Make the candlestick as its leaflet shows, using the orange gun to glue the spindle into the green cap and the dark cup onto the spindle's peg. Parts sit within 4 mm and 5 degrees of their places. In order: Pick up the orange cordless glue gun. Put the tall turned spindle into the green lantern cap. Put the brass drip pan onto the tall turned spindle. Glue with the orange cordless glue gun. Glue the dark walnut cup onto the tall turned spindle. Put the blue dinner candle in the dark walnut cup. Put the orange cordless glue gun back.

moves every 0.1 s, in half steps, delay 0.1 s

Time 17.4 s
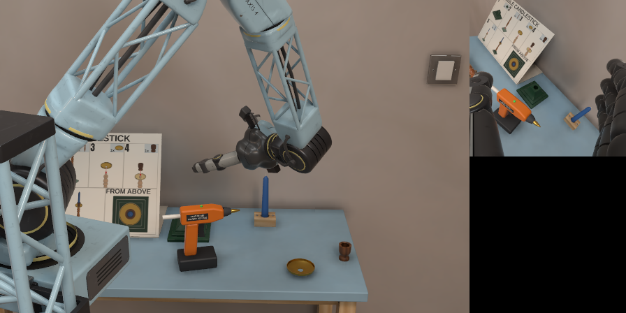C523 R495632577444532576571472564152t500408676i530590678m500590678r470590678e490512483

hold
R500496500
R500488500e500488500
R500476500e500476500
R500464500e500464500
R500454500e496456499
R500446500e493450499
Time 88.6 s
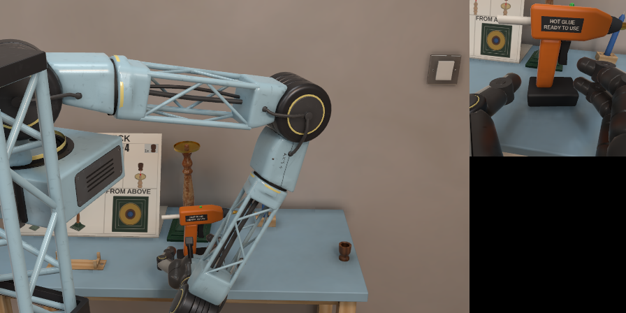C523 R472697566492512599600500508076t500449676i530548678m500548678r470624657e526586519

Rt500502500i500498500m500498500
R498500509i500499500
R497502519t500505500i500496500m500496500r500496503
R497504531t500502500i500498500m500498500r500501500
R496506539t500504500i500497500m500497500r500499501
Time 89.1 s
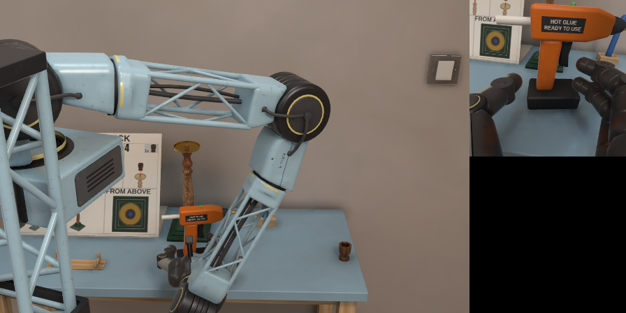C523 R471698569492512599600500508070t500452676i530546678m500546678r470622659e526586520

R497506541t500501500i500499500m500501500r500502498
R497504541m500501500r500501499
R497502531500500500500t500499500i500501500m500501500
R497500519
R499502507
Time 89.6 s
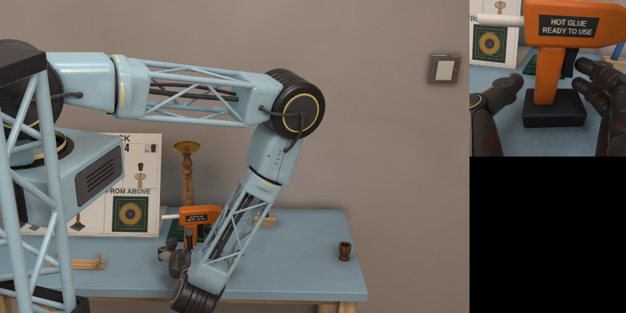C523 R470699578491512599600500509070t500453676i530545678m500546678r470624657e524586524

hold
R500500500
hold
Rt500502500i500498500m500498500
Rt500505500i500495500m500495500
hold
Rt500505500i500495500m500495500
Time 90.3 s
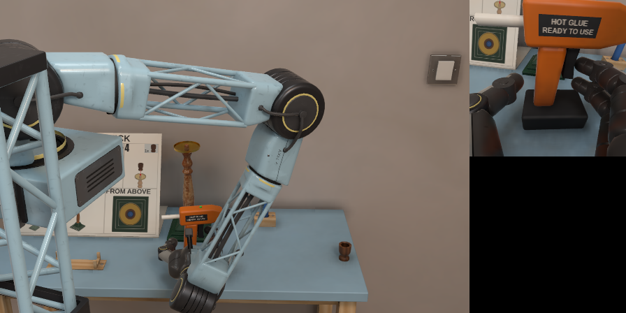C523 R471699578492512599600500508065t500455676i530544678m500543678r470624657e524586524

Rt500505500i500501500m500495500
Rt500505500m500495500
Rt500505500m500495500
Rt500505500m500495500
Rt500505500m500495500
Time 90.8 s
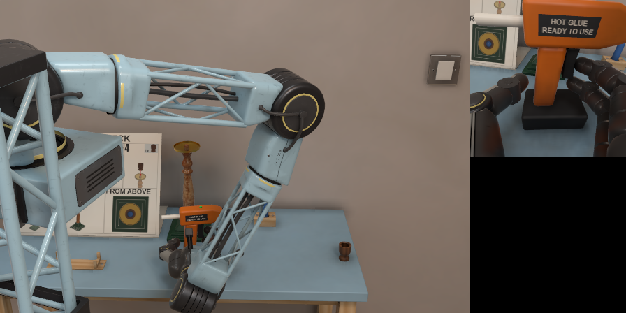C523 R471699578492512599600500508052t500461676i530544678m500537678r470624657e524586524

Rt500506500m500495500
Rt500506500m500495500
Rt500506500m500495500
Rt500506500m500495500
Rt500506500m500495500
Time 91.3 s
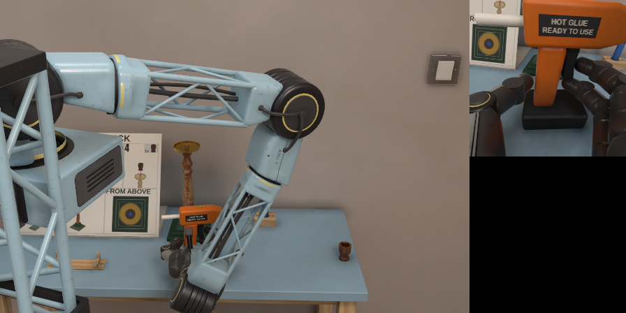C523 R471699578492512599600500508037t500469676i530544678m500529678r470624657e524586524

Rt500502500m500495500
Rt500500499m500495500
Rm500495500
Rm500495500
Rt500502500i500499500m500499500
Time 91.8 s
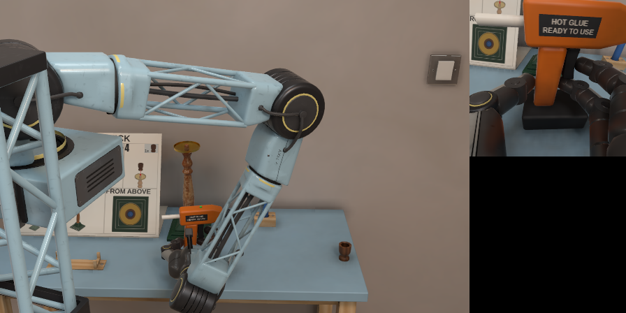C523 R471699578492512599600500508030t500470676i530545678m500523679r470624657e524586524

Rt500506499i500497500m500498499r500497503
Rt500509498i500494499m500496498r500494505
Rm500495498r500493506
Rt500508498i500494499m500494498r500492506
Rt500508498m500493498r500492506
Ri500496500r500492506
